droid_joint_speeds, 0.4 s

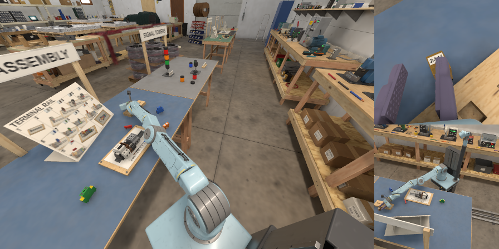R joints 6 87 40 12 -70 12 -157, 979 -39 916, 96 -4 -27, -4 -100 2, 34. Torso joints 474. Base. Camera 5 133 1468, 58 -46 -67, -62 -78 0

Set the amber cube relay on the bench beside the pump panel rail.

[0.00, -0.03, -0.03, 0.02, 0.00, 0.00, 0.04, 0.52, -0.025, 0.000, 0.000, 0.000]
